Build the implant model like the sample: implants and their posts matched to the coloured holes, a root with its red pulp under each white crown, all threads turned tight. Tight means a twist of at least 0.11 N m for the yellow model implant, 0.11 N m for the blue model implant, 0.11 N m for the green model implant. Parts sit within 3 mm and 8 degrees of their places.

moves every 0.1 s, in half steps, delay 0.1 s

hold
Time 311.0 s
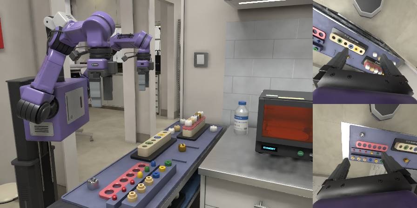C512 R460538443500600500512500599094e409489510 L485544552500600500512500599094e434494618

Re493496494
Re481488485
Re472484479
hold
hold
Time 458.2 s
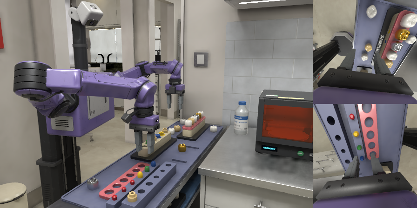C512 R489587461500600501410500544036e413521422 L524578594500600500590500456055e478529664

R484502366e442550477
R484502366
R484504366
R485502369
R485502371
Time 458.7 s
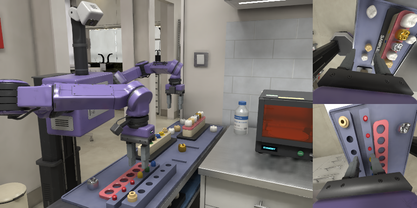C512 R486587435500600501410500544036e403529419 L524578594500600500590500456055e478528664

R485502379
R488508398
R498518434
R502524467
R504518491
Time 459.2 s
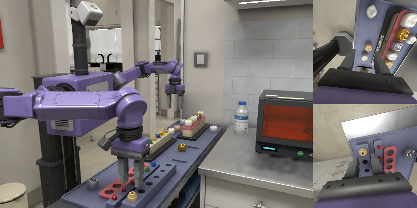C512 R483589412500600501410500544036e399534418 L524578594500600500590500456055e478528664

hold
hold
hold
hold
R500520500
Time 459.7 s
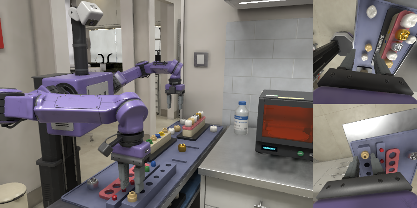C512 R483591410500600500410500544036e400534418 L524578594500600500590500456055e478528664

R500538500
R500546500
R500536500
R500522500
hold
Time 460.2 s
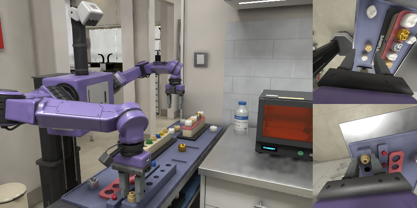C512 R484598410500600500410500544036e400535418 L524578594500600500590500456055e478528664

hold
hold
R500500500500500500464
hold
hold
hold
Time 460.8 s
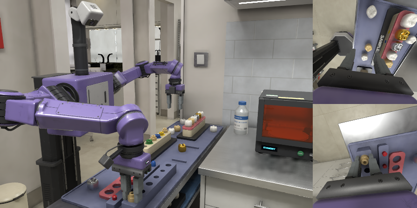C512 R484599410500600500410500544026e400535418 L524578594500600500590500456055e478528664

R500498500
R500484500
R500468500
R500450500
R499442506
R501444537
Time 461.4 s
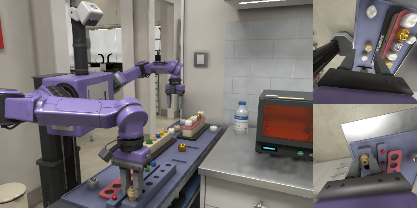C512 R484593410500600500410500544026e400534418 L524578594500600500590500456055e478528664

R502454575e500490502
R505470606e508488502
R504484625
R504492633
R504496635
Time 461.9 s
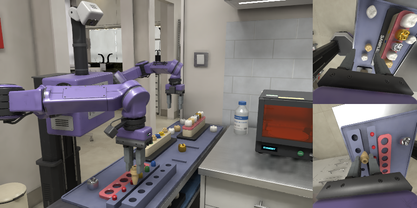C512 R484585429500600499410500544026e401531418 L524578594500600500590500456055e478528664

R506496635
R506498635
R505498637e554452522
R505496637e561450528
R505496637e567448535
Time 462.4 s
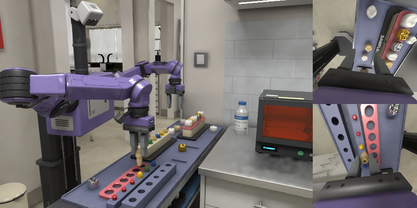C512 R486584461500600499410500544026e412520422 L524578594500600500590500456055e478528664

R505496637e572444543
R505498637e576446550
R504496635e578448559
R506498627e575454562
R504500616e569462562
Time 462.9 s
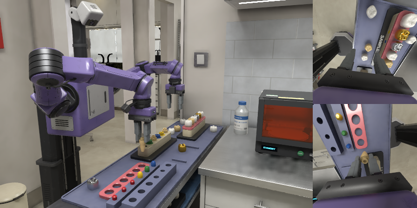C512 R487584487500600499410500544026e425510431 L524578594500600500590500456055e478528664

R505508588e554478548
R503514556e537492532
R502512527
R501506511
hold
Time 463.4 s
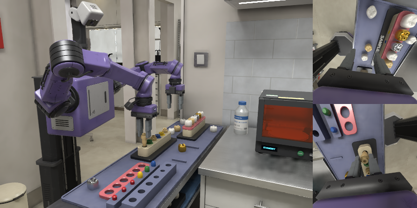C512 R487585502500600500410500544026e436505440 L524578594500600500590500456055e478529664

hold
hold
hold
R500502502
R500516502
R500530502
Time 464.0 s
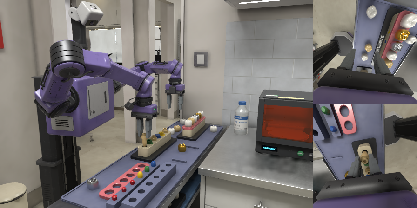C512 R487586502500600500410500544026e436505441 L524578594500600500590500456055e478529664

R498540500
R500540500
R499534498
R500524500
hold
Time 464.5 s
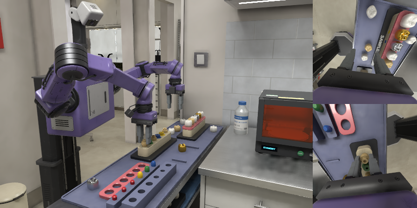C512 R487593502500600500410500544026e439507441 L524578594500600500590500456055e478529664

hold
hold
hold
R500500500
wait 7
R500500500500500500510
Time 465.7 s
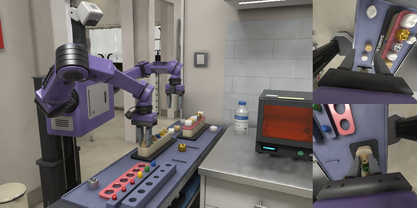C512 R487594502500600500410500544026e440507441 L524578594500600500590500456055e478529664

hold
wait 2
R500496500
R500480500
R496468491498500501500
R481466460491500504500
